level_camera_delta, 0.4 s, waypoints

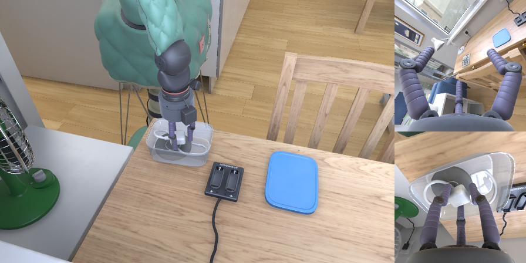R -45 587 573, 2 100 0, 100 -2 8, 42. L 370 270 917, 2 7 -100, -93 38 1, 102. Camera 631, 0 70 71, 100 0 0

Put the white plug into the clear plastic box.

R487502472500499501460 L500500499500500500500
